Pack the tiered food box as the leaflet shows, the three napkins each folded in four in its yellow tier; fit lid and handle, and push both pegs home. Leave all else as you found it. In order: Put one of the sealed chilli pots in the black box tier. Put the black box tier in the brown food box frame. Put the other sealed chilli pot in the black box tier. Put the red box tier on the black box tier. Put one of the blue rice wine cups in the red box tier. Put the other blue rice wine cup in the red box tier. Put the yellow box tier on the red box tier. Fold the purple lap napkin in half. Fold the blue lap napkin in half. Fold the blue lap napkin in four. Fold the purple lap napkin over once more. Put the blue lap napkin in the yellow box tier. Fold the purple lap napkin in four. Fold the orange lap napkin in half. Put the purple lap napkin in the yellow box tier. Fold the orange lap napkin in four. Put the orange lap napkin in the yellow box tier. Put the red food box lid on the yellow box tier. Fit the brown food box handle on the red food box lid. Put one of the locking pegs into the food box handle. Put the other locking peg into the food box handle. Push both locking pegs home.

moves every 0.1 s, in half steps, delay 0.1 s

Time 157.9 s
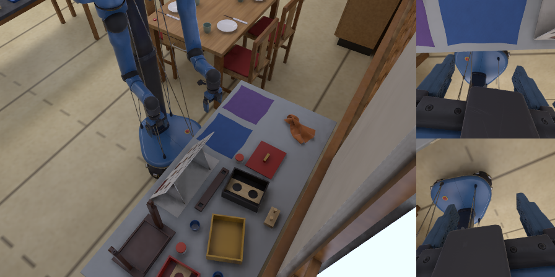C555 R430845502500600500428500430094e389799570 L509825532500600500428500430094e483791603

hold
E502510
E507535
E513565
E518585
E518585
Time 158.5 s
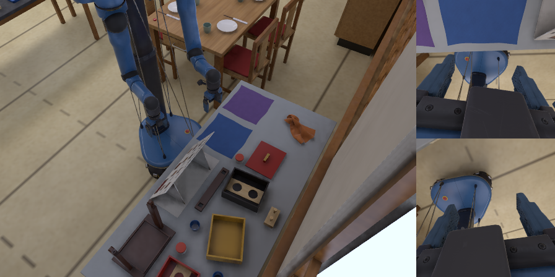C555 R430845502500600500428500430094e389799570 L509825532500600500428500430094e483791603

E513564
hold
hold
hold
hold
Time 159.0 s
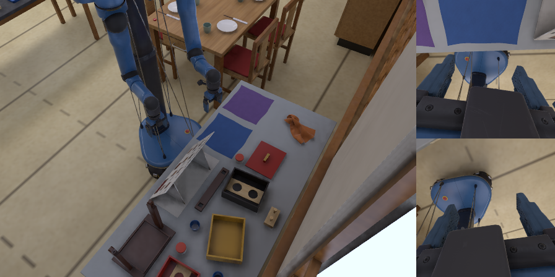C555 R430845502500600500428500430094e389799570 L509825532500600500428500430094e483791603

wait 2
R503498500
R514492497499500499500
R528484492497500497494
R544474484496500496500
R555468482496500496490
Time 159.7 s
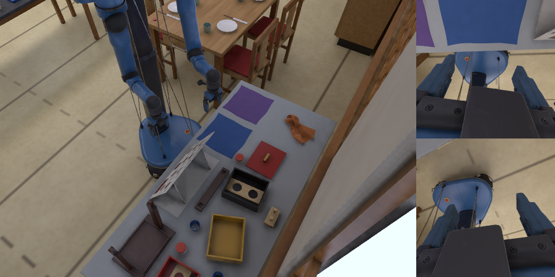C555 R434842501501600498428500430094e390800568 L509825532500600500428500430094e483791603

R565462480494500497500
R572458479493500496485
R574458477493500493500
R574458477493500493496
R574458477493500493500
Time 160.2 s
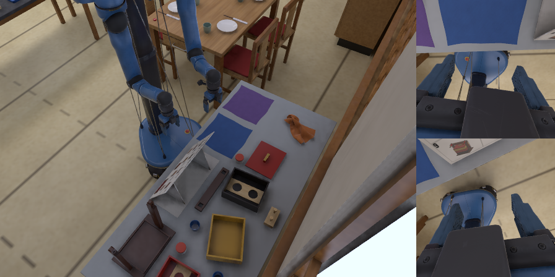C555 R453831495506600492428499430075e399799557 L509825531500600500428500430094e483791603

R574456477493500493495
R572456476494502494500
R574458477493502493496
R574458477493500493500
R572458479492500494496
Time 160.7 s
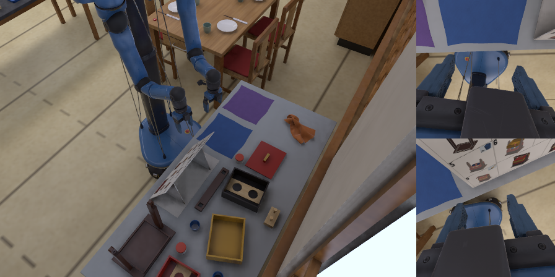C555 R474820488511598485427498431066e412795546 L509825531500600500428500430094e483791603

R566460479493500496500
R559464480494500494500
R548470486496500496500
R535478490497500497500
R517488494497500497500
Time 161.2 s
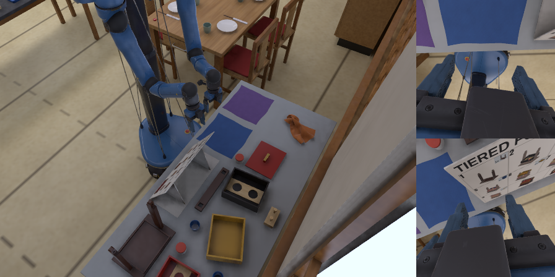C555 R491810482515597480427497431062e426789538 L509825531500600500428500430094e483791603

R504496499499500499497
R499500501500500500497
R499500501500500500497
R500500500500500500497
hold
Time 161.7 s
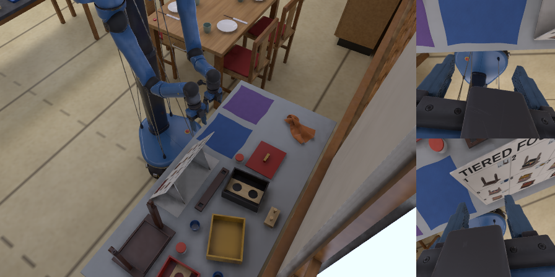C555 R491809482515597479427497432059e426789538 L509825532500600500428500430094e483791603

hold
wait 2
B502499501
B505497503
B509495506
B512493508
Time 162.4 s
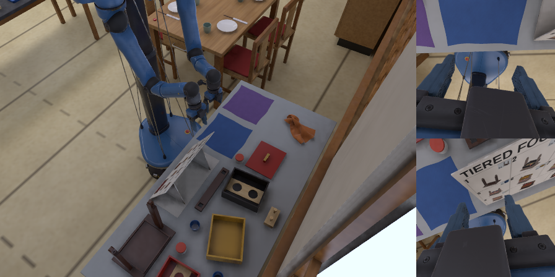C555 R492809482515597479427497431059e427789537 L509825531500600500429500430094e483791602

R501502496 B515491510
B519490512
B522489514
B524487516
B526485517
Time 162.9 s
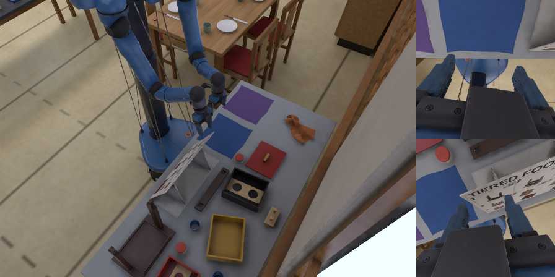C555 R501809475516597480430497428059e433789527 L516825525500600500432500427094e487791595

B529484519
B531483520
B533483521
B534482522
B534481522
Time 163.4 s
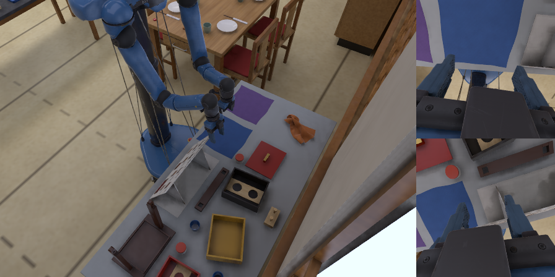C555 R516809463518597481436497423059e445789511 L528825514500600500437500422094e493791582

B535481522
B535482522
B535482523
B533482522
B532482521
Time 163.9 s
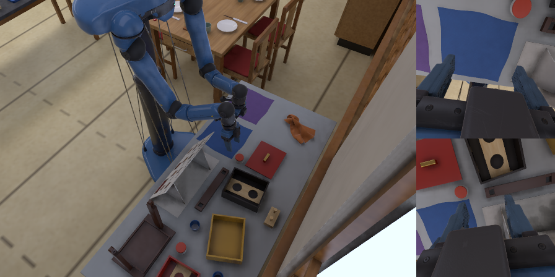C555 R538809450519597483444497417059e464789490 L545825503500600500445500417094e505791566

B531483520
B530484519
B528485518
B525486517
B522488515
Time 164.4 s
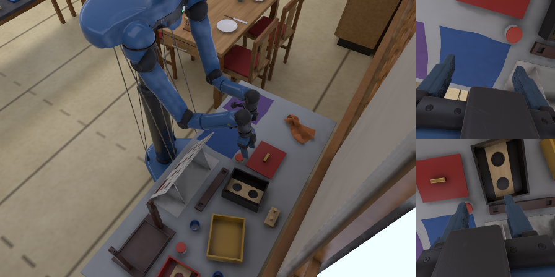C555 R556809442520597485450497413059e478789476 L558825494500600500451500413094e513791555

B519489512
B516491510
B513493509
B510495506
B506496504
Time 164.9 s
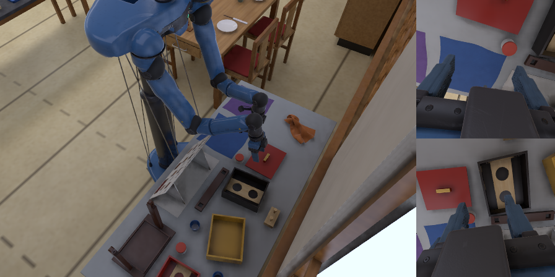C555 R566809438521597486454497411059e486789469 L566825490500600500455500411094e518791549

hold
hold
hold
hold
hold
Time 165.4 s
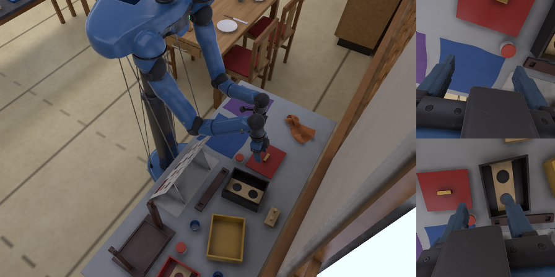C555 R567809437521597486454497411059e487789469 L567825490500600500455500410094e518791549

hold
L495514494500502500500
L485528487500504500493
L476540483500504500500
L473550480500506500488
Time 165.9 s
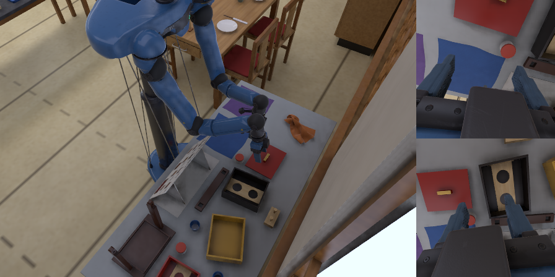C555 R567809437521597486454497411059e487789469 L565830488500600500454500411093e517791549

L470560474500506500500
L466566472500508500495
L466568472500508500500
L466568472500508500496
L466568472497506499500
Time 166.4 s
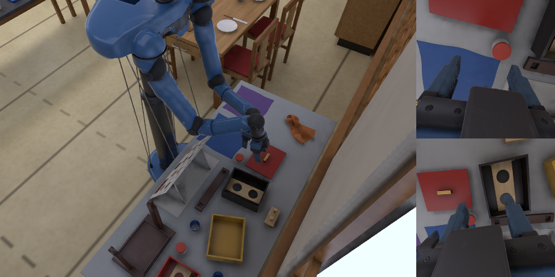C555 R567809437521597486454497411059e487789469 L557845482500600501449501414077e513792548

L468566475497506499500
L475560481
L484554485
L490550489
L494546492
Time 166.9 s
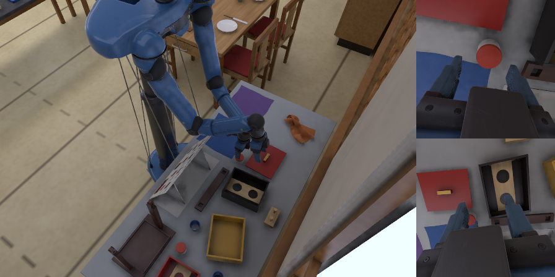C555 R567809437521597486454497411059e487789469 L549863476500600500445500417073e512791545

L496540495
L497534499
L500528500
L500524500
L500520500
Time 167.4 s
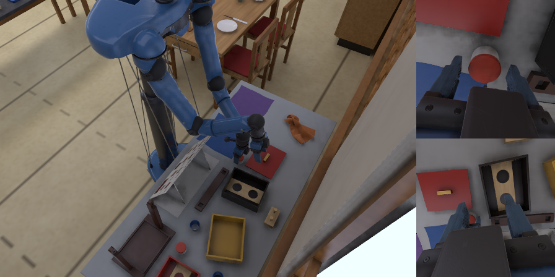C555 R567809437521597486454497411059e487789469 L548874474500600500445500417073e513789541

L500514500
L500506500
hold
hold
L500500500500500500494
hold
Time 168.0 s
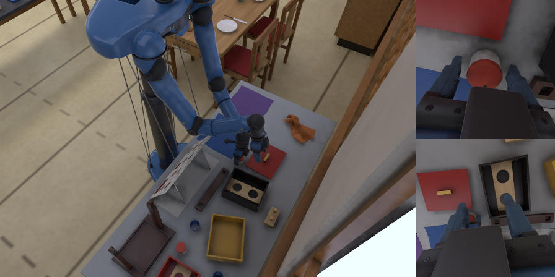C555 R567809437521597486454497411059e487789469 L548878474500600500445500417073e514788540

hold
hold
L498498501500500500494
hold
L500500500500500500494
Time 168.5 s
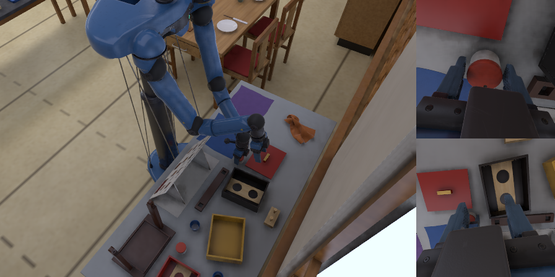C555 R567809437521597486454497411059e487789469 L548878474500600500445500417061e514788540

L500500500
L500500500500500500494
hold
L500500500500500500494
hold
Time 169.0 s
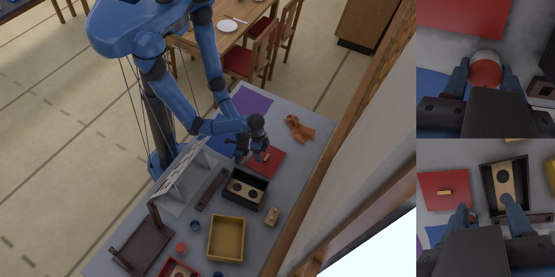C555 R567809437521597486454497411059e487789469 L548878474500600500445500417050e514788540

L500500500500500500494
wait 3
R500496500 L500496500
R500486500e500486500 L500486500e500488500
R500478500e500478500 L500478500e500476500
R498482501e498480501 L500482500e501478497
L498492501
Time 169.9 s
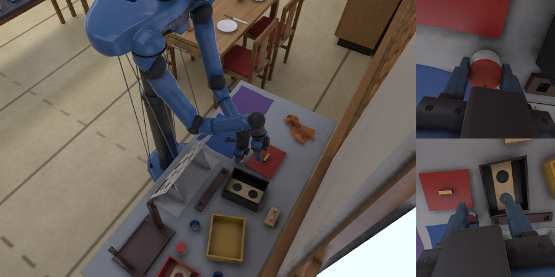C555 R567806437521597486454497411059e487786469 L549875474500600500445500417050e514786540

hold
hold
hold
R499514503502500504497 L501484502
R495530504506500508493 L502466504
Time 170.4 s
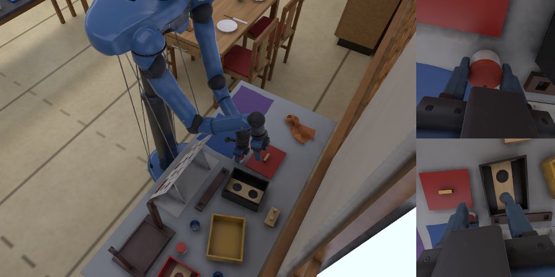C555 R567806437521597486454497411059e486785469 L548874474500600500445500417050e514785540

R493544508508500512500 L503450505
R489554510510500515487 L505440506
R488566512510498517500 L516434515
R489572510510498517497 L525434524
R491574509510500515500 L531436532
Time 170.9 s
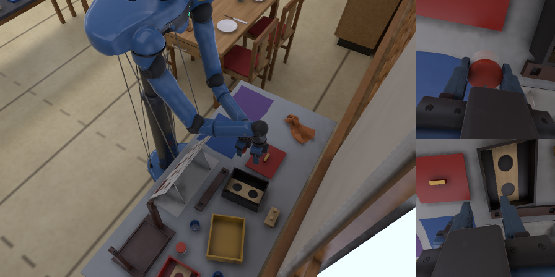C555 R564824440506600496455499411043e487785468 L552856478500600500445500417050e512788547

R493574508507500510500 L535440536
R494574505504500505500 L538440537
R495574504504500503500 L537440536
R496574502 L535440536
R498572501 L535440536
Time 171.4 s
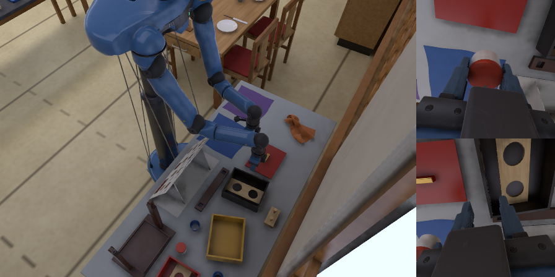C555 R563843441500600500455500411043e488784468 L561841487500600500445500417050e514789551

R498566501 L534446535
R501558502 L530452530
R500546500 L525460524
R498534501 L518470518
R498518501 L509484509
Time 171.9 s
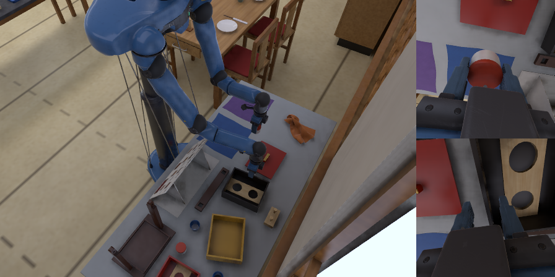C555 R563859441500600500455500411043e489784467 L569828495500600500445500417050e517789553

R500504500 L501494502
hold
hold
R498506501500500500497
R498514501500500500495
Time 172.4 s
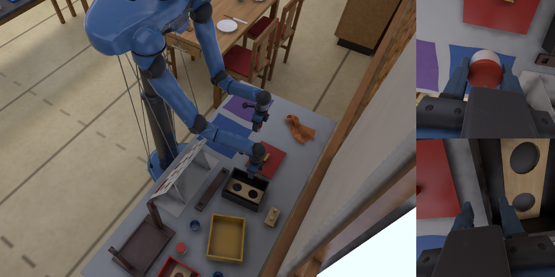C555 R562861441500600500455500411043e489783467 L570827495500600500445500417050e518789552

R499522503
R499528503
R498532501
R498534501497500499494
R498532501
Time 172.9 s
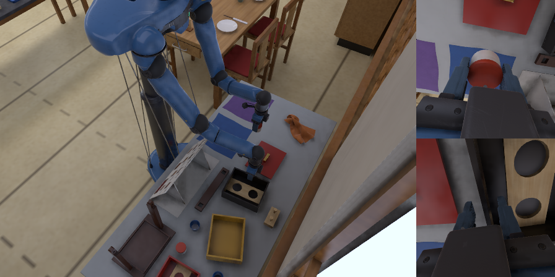C555 R562870442500600500455500411032e492782466 L570827495500600500445500417050e518789552

R498528501500500500500
R500522500
R500516500
R500508500
R500502500500500500497
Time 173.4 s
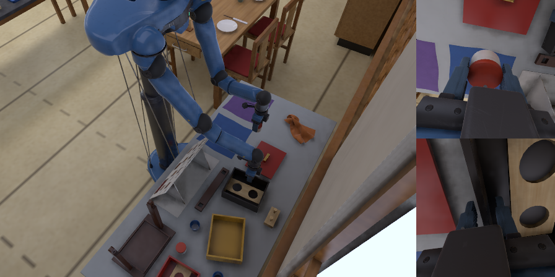C555 R562875442500600500455500411032e495779465 L570827495500600500445500417050e518789552

R500498500500500500497
R498498501500500500497
R498500501500500500497
R500500500
hold
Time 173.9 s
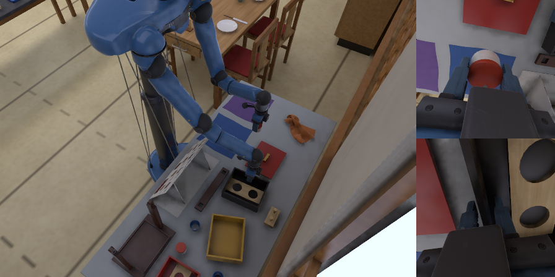C555 R562875442500600500455500411029e495779465 L570827495500600500445500417050e518789552

hold
hold
R500498500500500500471
hold
hold
hold
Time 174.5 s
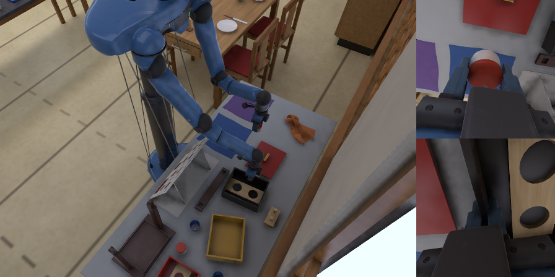C555 R562875442500600500455500411013e495779465 L570827495500600500445500417050e518789552

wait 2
R498492501
R498482501
R500470500
R500464500
R500458500
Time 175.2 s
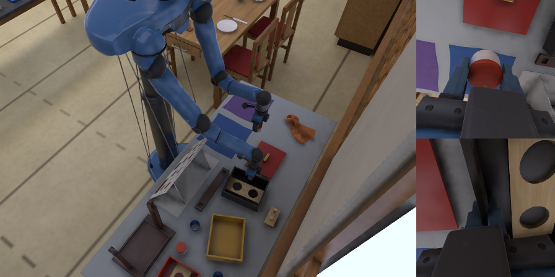C555 R562872442500600500455500411012e493781466 L570827495500600500445500417050e518789552

R498456501
R500458500499502498500
R500462500
R500470500
R500478500
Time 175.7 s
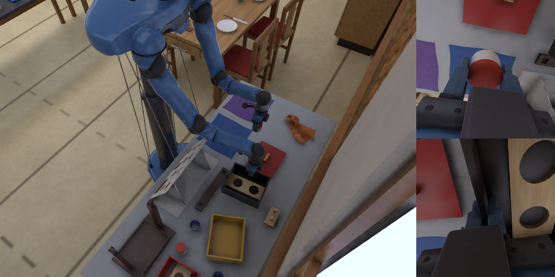C555 R562861442501600501454501411012e488784468 L570827495500600500445500417050e518789552

R498488501
hold
hold
R498488501496494502500 L497498508
R497476504494486501500 L495500518
